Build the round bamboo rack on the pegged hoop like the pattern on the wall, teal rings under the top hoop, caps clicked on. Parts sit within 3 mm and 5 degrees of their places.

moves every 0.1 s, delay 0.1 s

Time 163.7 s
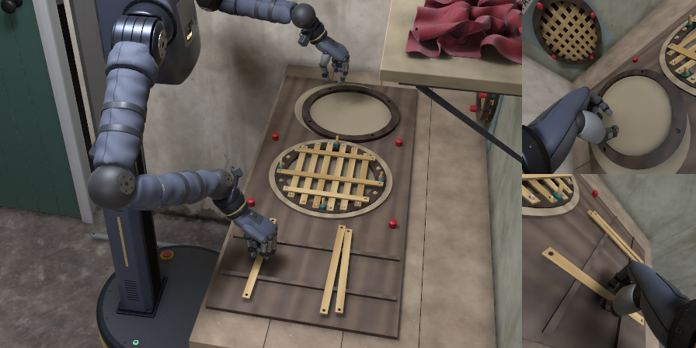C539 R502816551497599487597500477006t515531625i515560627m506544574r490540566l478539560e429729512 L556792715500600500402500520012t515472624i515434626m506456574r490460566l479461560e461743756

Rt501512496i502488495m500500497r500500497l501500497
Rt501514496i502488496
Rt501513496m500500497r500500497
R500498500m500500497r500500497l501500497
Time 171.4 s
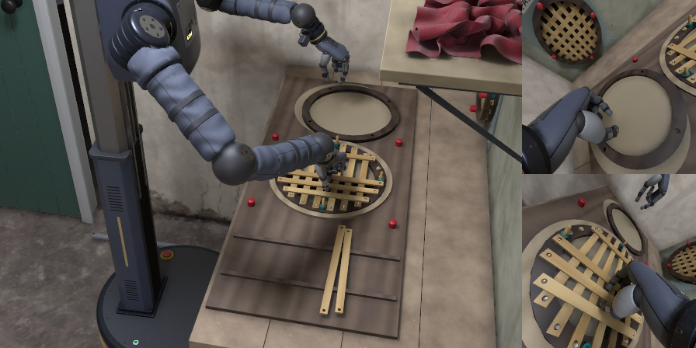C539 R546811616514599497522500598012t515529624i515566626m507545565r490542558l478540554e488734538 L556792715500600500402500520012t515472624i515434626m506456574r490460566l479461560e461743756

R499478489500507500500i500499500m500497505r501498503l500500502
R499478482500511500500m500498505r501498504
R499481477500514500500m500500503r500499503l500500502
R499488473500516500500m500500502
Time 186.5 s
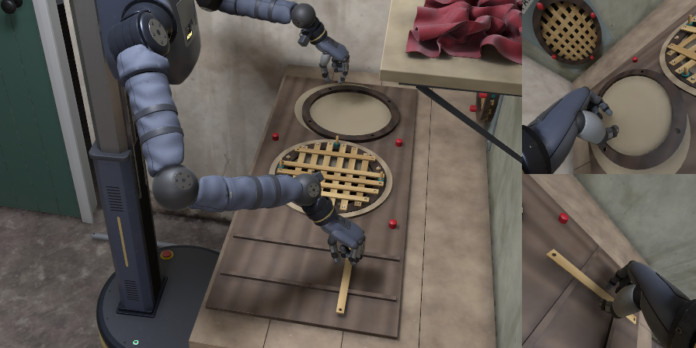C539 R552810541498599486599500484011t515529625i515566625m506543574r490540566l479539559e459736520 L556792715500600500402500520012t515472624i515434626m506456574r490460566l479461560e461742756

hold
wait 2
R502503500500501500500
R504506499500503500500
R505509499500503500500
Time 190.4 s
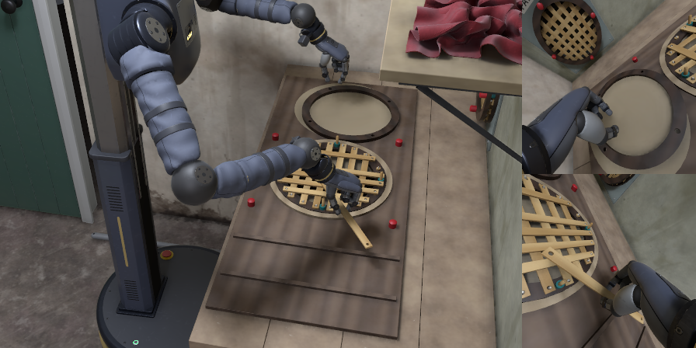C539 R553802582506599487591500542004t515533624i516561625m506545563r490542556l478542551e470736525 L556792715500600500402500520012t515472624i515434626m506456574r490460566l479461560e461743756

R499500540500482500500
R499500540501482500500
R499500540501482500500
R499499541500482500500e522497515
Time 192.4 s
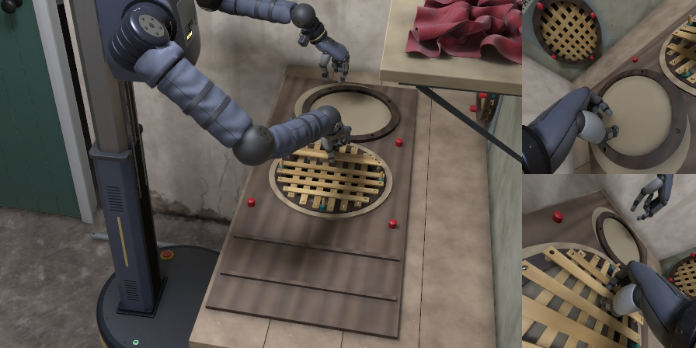C539 R551810642514599497520500598004t515533625i516561625m506545563r490543556l478542551e498738559 L556792715500600500402500520012t515472624i515434626m506456574r490460566l479461560e461742756

hold
hold
Rt502512496i502489497l501499501
hold
hold
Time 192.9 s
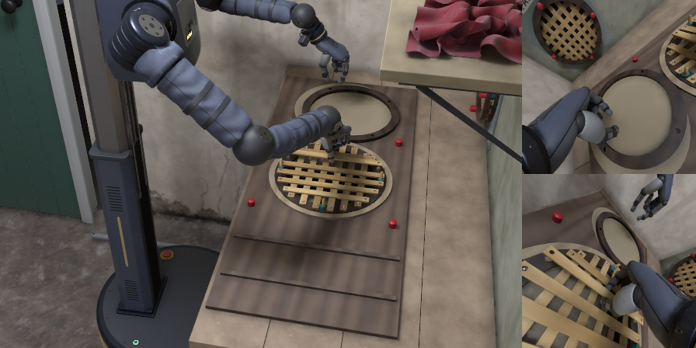C539 R551810642514599497520500598004t516534624i516562625m506545563r490543556l478541551e498738559 L556792715500600500402500520012t515472624i515434626m506456574r490460566l479461560e461742756

Rl501499501
hold
Ri501487496l501499501
hold
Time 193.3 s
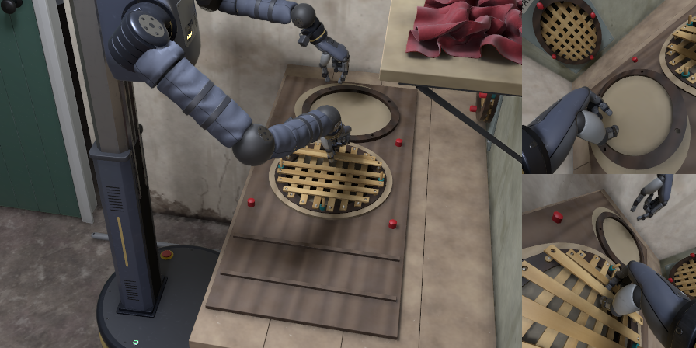C539 R551810642514599497520500598004t516534624i516562626m506545563r490543556l479540552e498738559 L556792715500600500402500520012t515472624i515434626m506456574r490460566l479461560e461742756

hold
hold
hold
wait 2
R500501499500499500500
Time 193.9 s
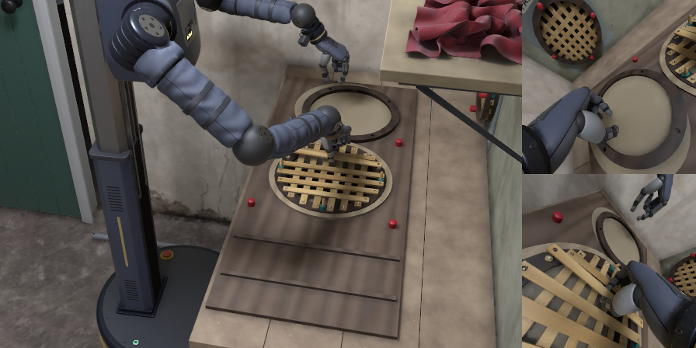C539 R551810642514599497520500598004t516534624i515562625m506545563r490543556l479540552e498738559 L556792715500600500402500520012t515472624i515434626m506456574r490460566l479461560e461742756

R500503499500497499500
R500504499500496499500
R500506499499497499500
R500506500
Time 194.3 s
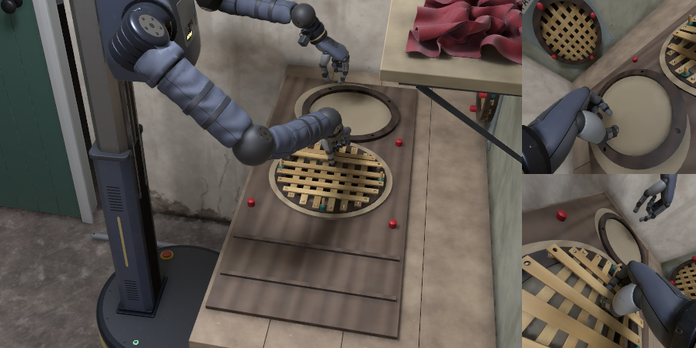C539 R551812642515599498516500599004t516534624i515562625m506545563r490543556l479540552e498738559 L556792715500600500402500520012t515472624i515434626m506456574r490460566l479461560e461742756

R500505500
R500504500
R500503499
hold
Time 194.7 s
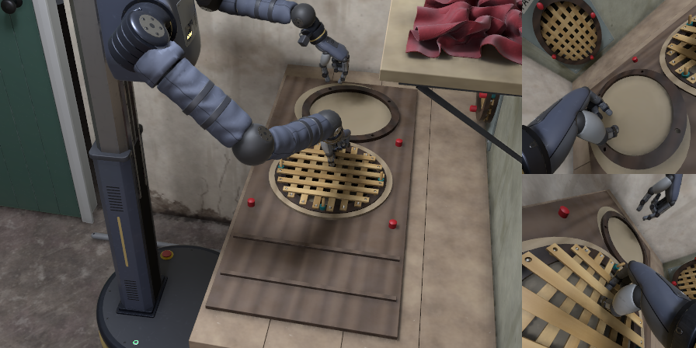C539 R551814642515599497515500599004t516534624i515562625m506545563r490543556l479540552e498739560 L556792715500600500402500520012t515472624i515434626m506456574r490460566l479461560e461742756

hold
hold
Rt501506498i501494498l500500501 L502501501500498500500t500504500i500497499
Rt501500500i500499500l500500501 L505502503500495500500
R500497500t500499500i500502500l501500500 L511504505500491500500
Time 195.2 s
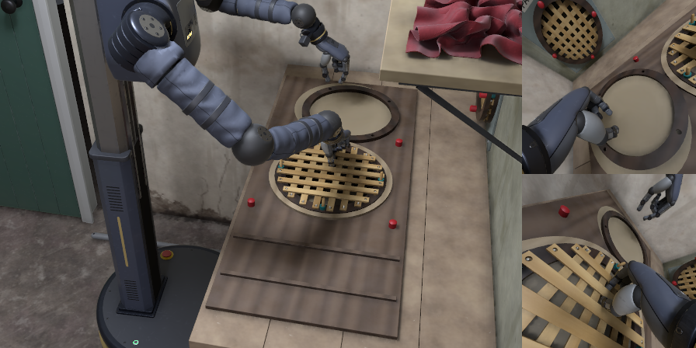C539 R551814642515599497515500599005t516533624i515562625m506545563r490543556l479540552e498739560 L557792715500600500401500516015t515474624i516432625m506456574r490460566l479461560e461744755

R500492501t500498500i500503500l500500499e504494497 L516506507500488500500
R500484504501501501500t500497500i500503500 L519507509500485500500
R499478509501504501500 L521508511500482500500
R498476519501508502500t500497500m500499503r500499502l500500502 L522508512500481500500
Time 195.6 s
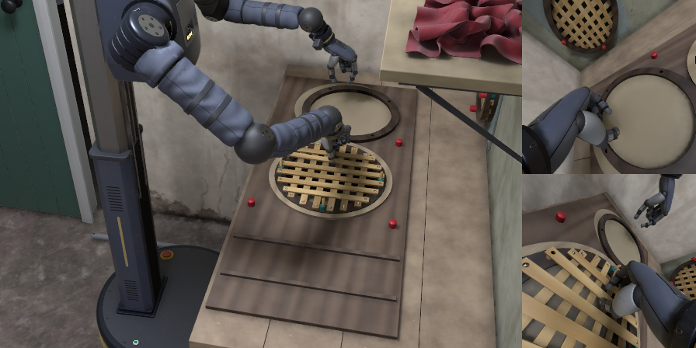C539 R551808644514599498518500598010t516530625i515566626m506545563r490543556l478540552e499736559 L565795719500600500400500494017t515476624i515431625m506456574r490460566l479461560e466750748

R497478528501511503500t499498500m500500504r500496504l501499505 L522508512500482500500
R497484535501514504500m500497506r500499505 L522509512501482499500
R496492539502516504500m500500507r500499503l500500503 L522509512501482499500
R496497541502517504500m500500505r500500502l500500502 L523509511500482500500
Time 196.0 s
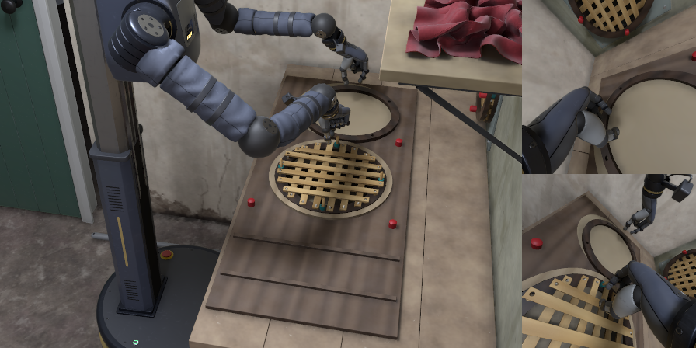C539 R549801658508600497537499593011t516528624i515566626m506542569r490541561l479539556e501738568 L575799725500600500406500467017t515476624i515431625m506456574r490460566l479461560e473755738

R496500541502517504500m500501504r500500502l500500502 L523508511500481500500
R496506539502516504500r500500502e498508538 L522508511501481500500
R496511536502515503500m500500502r500500502l500500502e500502536 L522508512501482500500
R497515529502513502500r500500502e498502531 L522509511500482500500
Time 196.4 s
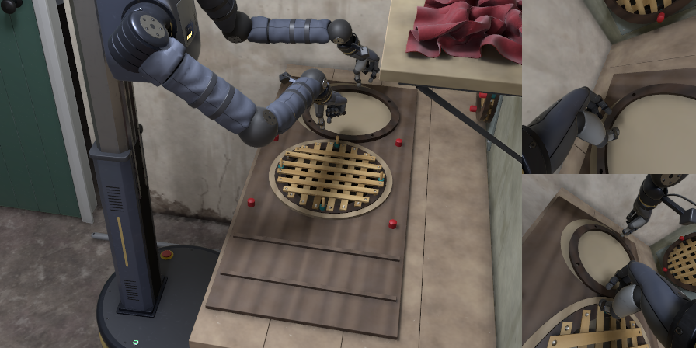C539 R547803675502600499559500581011t516528624i515566626m506543573r490541563l478539558e500741584 L585803730500600500419499442017t515476624i515431625m506456574r490460566l479461560e484756729

R497516521501509502500e494506526 L520510510500483500500
R498514511501505501500r500500502e494506517 L516510508501487499500
R499508505e497503508 L512509506501490499500
R500504501m500500501 L507508503501494500500
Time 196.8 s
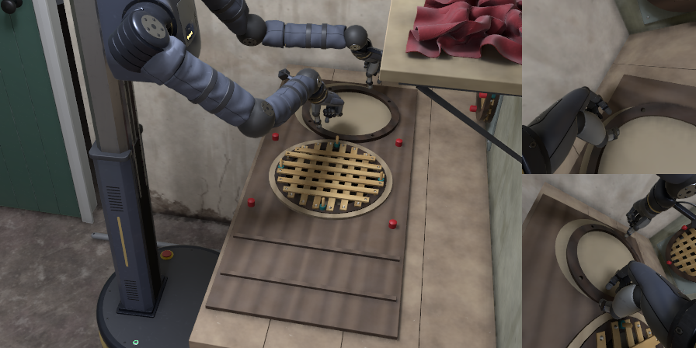C539 R547809682500600500566500575011t516528624i515566626m506543574r490541565l478539559e498743592 L592808734500600500433500426017t515476624i515431625m506456574r490460566l479461560e494754722

R500501500500500500500 L503506501
R500500499
hold
hold
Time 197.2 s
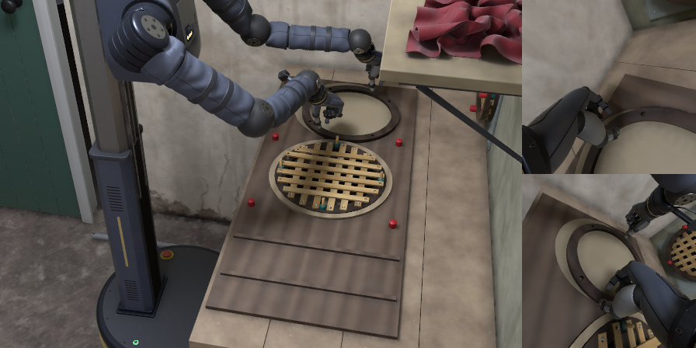C539 R547809682500600500566500575011t516528624i515566626m506543574r490541566l478539559e498743592 L593809734500600500434500425017t515476624i515431625m506456574r490460566l479461560e495753720

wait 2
R500501500t500496500i500503500 L500502500
R500503500 L500503500
R499506500 L500505500
R499508501 L500507500
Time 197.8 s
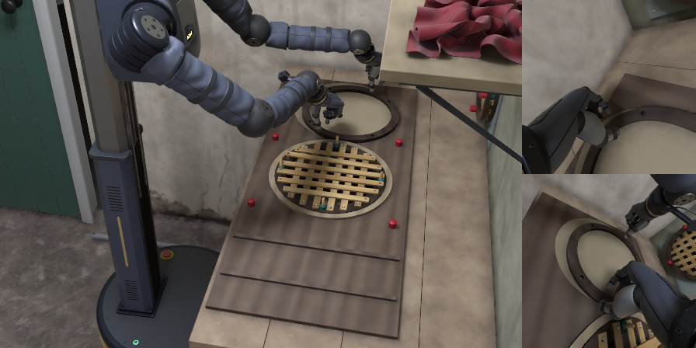C539 R547810681500600500566500575016t515525625i515569626m506543574r490541566l478539559e497743592 L593810734500600500434500425017t515476624i515431625m506456574r490460566l479461560e496753720

R500508501 L500509500
R500508500 L500509500500499500500
R500508500 L500508500
R500507500 L500507500
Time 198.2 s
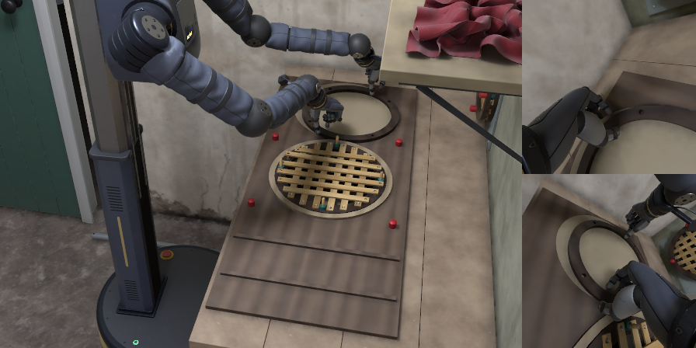C539 R547814682500600500566500575017t515524625i515569626m506543574r490541566l478539559e496744594 L593814734500600500434500425017t515476624i515431625m506456574r490460566l479461560e496753719

R499505500 L500505500
R499503500 L499503499
R500502499 L499501499
hold
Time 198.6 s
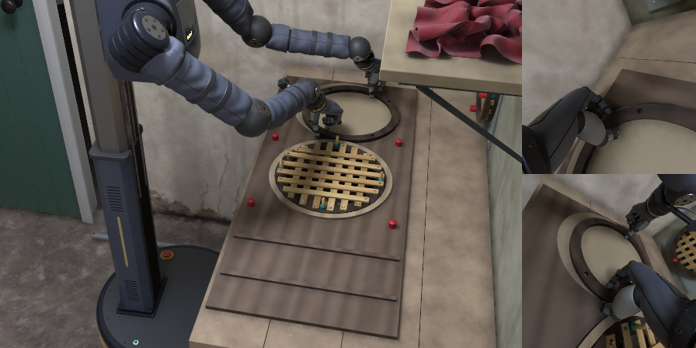C539 R546816682500600500566500575017t515524625i515569626m506543574r490541566l478539559e496744595 L593816734500600500434500424017t515476624i515431625m506456574r490460566l479461560e496753719

L500500500
hold
R500500500t500505500i500495500 Lt500495500i500502500
Rt500506500i500494500 Lt500494500i500503500
Rt500506500i500494500
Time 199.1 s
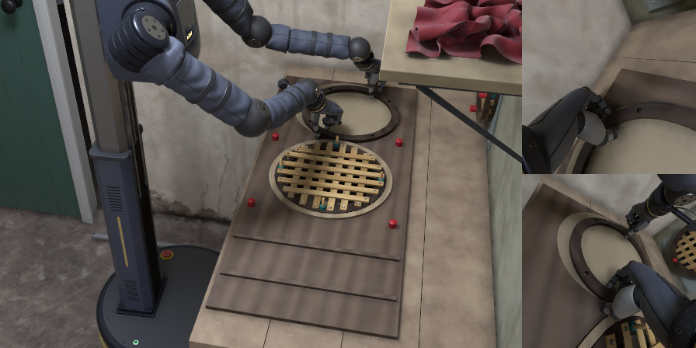C539 R546816682500600500566500575012t516528625i515567626m506543574r490541566l478539559e496744595 L593816734500600500434500424014t515473625i516432625m506456574r490460566l479461560e496753719

Rt500505500i500498500 Lt500500499i500503500
Rt500502500 Lt500501500i500503501
Rt500504499i501491498m500500499 Li500503501
Rt501509497i502486496m500500497r500500497l501500498 Li500504500
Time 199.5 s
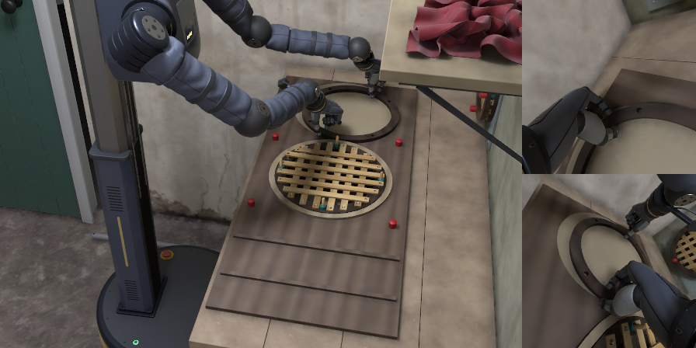C539 R546816682500600500566500575009t516530625i515566626m506543574r490541566l478539559e496744595 L593816734500600500434500424013t515474624i516435626m506456574r490460566l479461560e496753719

Rt501514495i503482494 Li500507500
Ri502484495m500500497l501501497 Li500507500
Rt501515495i502484495m500500497r499500497 Lt500494499i500504499
Rm500500497l501500498 Lt501488497i501508496m500500498r500500498l500500498
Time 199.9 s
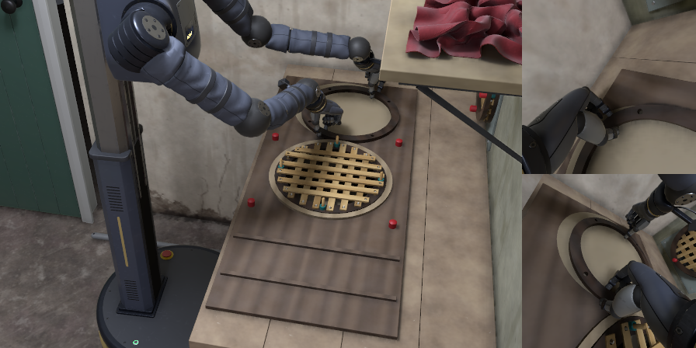C539 R546816682500600500566500575008t516530624i516564626m506543571r491541563l479540557e496744595 L593816734500600500434500424012t515475625i515439627m506456574r490460566l479461560e496753719

Rt501515496m500500497r500500497l500500498 Lt501482495i502513494m500500497r500500497l501500497
Li502514495
Rm500500497r500501497l500500498 Lm500500497r500500497l501499497
Lm500500497r500500497
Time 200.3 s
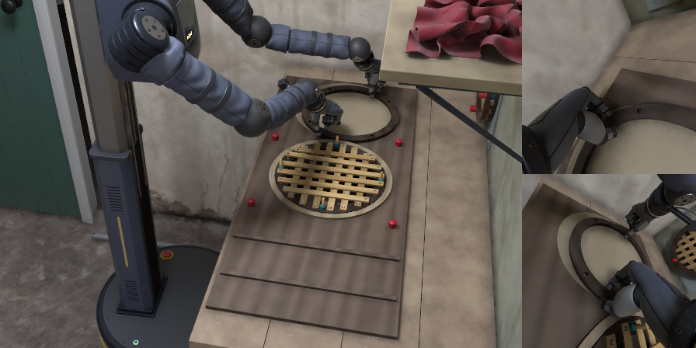C539 R546816682500600500566500575008t516530624i516564626m507543567r490541559l479540554e496744595 L593816734500600500434500424010t515472624i515439625m506456571r490460563l479461556e496753719

Rm500500497r500501497l500501498 Lm500500497l500500498
R500499500 Lm500500497r500500497l500500498
R500497500m500501498r500501498l500501498 L500497500
R500494500 L500494500m500500497r500499497l500499498
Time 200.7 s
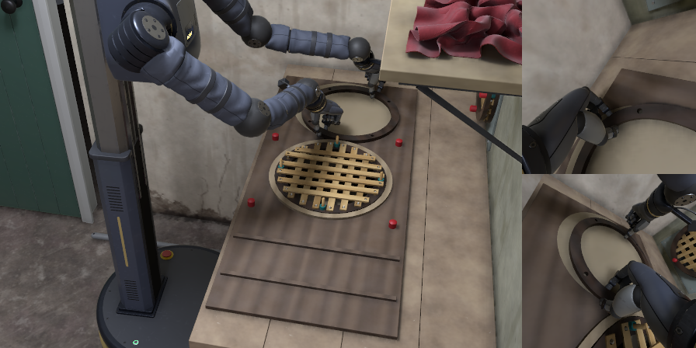C539 R546816682500600500566500575008t516530624i516564626m507544564r490542557l478541552e496744594 L593816734500600500434500424010t515472624i515439626m507456567r490460560l479460554e496754719

R500489500 L500488500
R500483499 L500483500m500500497r500499498l500499498
R499478499 L500478499
R498475498500501500500 L499475497500501500500m500499497r499499498l500499499
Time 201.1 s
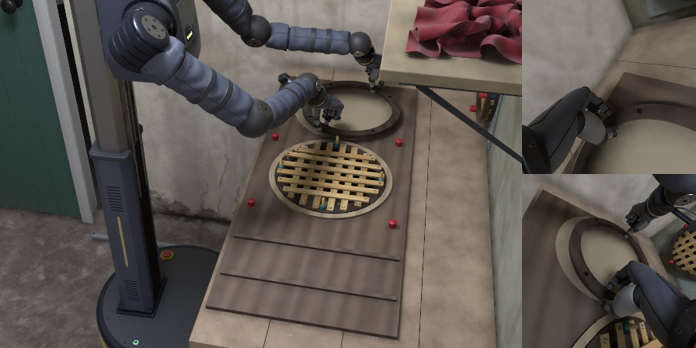C539 R546809682500600500566500575009t516530624i516564626m507544564r490542556l478541551e497743592 L593809734500600500435500424010t515472624i515439626m507455564r490459557l478459552e496754720

R496477493499502500500 L499477491500502500500
R493481488499503500500 L499481483500503500500
R489488481500505500500 L498487473500505500500
R486493476501507501500e495505472 L497492465500507500500
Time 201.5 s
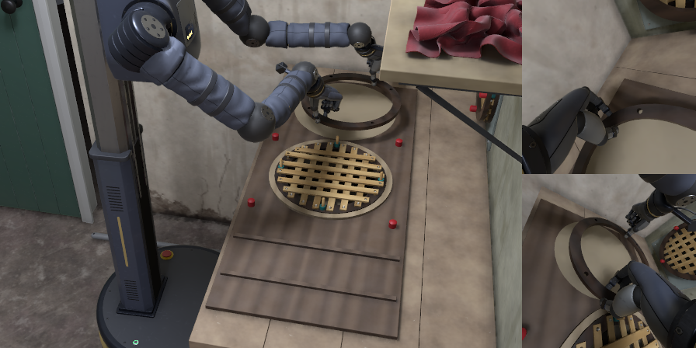C539 R544801677500600500569500572008t515531624i515564626m507544564r490542556l478541551e498743584 L592801727500600500431500428011t515472624i515439626m507454562r490458556l478458551e494754719

R484496472500508501500 L497496458500508500500
R483498470500508500500 L497498454500508500500
R482500469500508500500 L496499453500509500500e499505487
R482500469500509500500 L495499452500509500500e499504487
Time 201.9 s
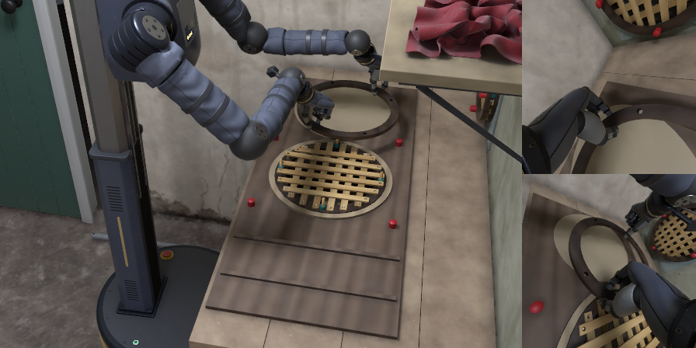C539 R537800664500600500578500563008t515531624i515564626m507544564r490542556l478541551e493747571 L591800708500600500422500437011t515472624i515439626m507455562r490458556l478458551e493757714

R482500469499509500500 L495500452499509500500
R483500470499508500500 L495500452499509500500
R483500470500508501500 L495499452500509500500
R484500470500509501500 L495499452500509500500e505499487
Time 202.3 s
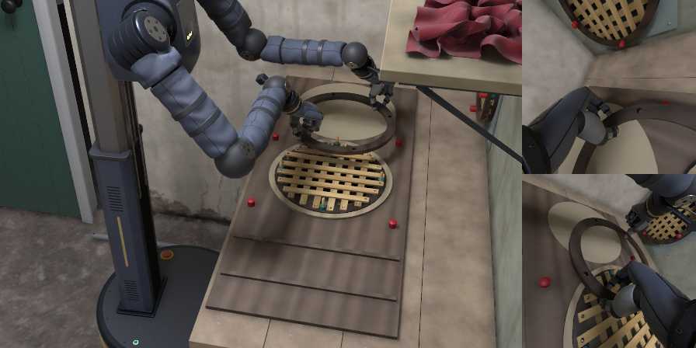C539 R529800650500600500585500552008t515531624i515564626m507544564r490542556l478541551e485750559 L589800687500600500415500448011t515472624i515439626m507455562r490458556l478458551e493759706

R484500470500509500500 L495499451500509500500e509496493
R484500471500509500500 L494500452500508500500e512494495
R484500471499509500500 L493500452499508500500e510495489
R485500471499508500500 L493500453499509500500
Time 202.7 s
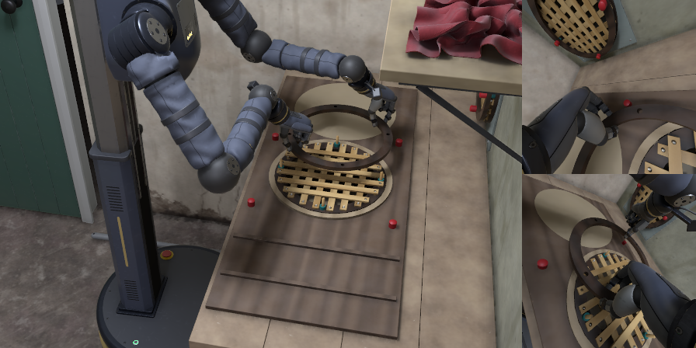C539 R523800637500600500592500540008t515531624i515564626m507544564r490542556l478541551e477752549 L587800665500600500409500459011t515472624i515439626m507455562r490458556l478458551e498757702

R485501471500508500500e483497478 L493500452500509500500
R486501472500508501500 L493500453500508500500
R488502476500507501500 L494501458500508500500
R491503481500506500500 L495502467500506500500
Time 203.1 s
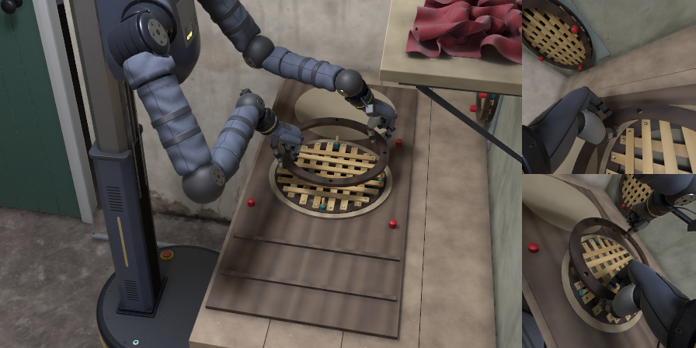C539 R517800625500600501596500529008t515531624i515564626m507544564r490542556l478541551e469750540 L584800645500600500404500471011t515472624i515439626m507455562r490458556l478458551e499756691

R493504486499505500500 L496503477499504500500
R495504491499503500500 L497503485499503500500
R497504496 L499504493
R499503499 L500503497
